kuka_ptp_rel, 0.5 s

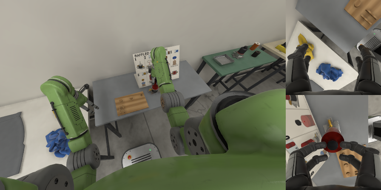R joints 8 8 66 34 128 137 -46, 575 -269 130, 0 0 -100, -97 25 0, 30, tips 18 -23 131, 18 23 131, -18 22 130, -18 -23 131. L joints 5 -26 77 79 115 153 148, 483 235 196, 26 3 -97, -76 -61 -22, 126, tips 18 74 147, 18 -74 147, -18 -74 147, -18 74 147. Torso joints 766. Base. Head -17 57. Camera 100 -21 749, 51 -16 -84, -30 -95 0

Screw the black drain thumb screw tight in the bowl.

R: PTP_REL {A1 1.19, A2 -6.20, A3 12.50, A4 -9.53, A5 4.12, A6 -5.57, A7 -61.44}
R: GRIP(29.6)
L: PTP_REL {A1 0.00, A2 0.05, A3 -0.03, A4 -0.04, A5 0.01, A6 -0.01, A7 0.01}
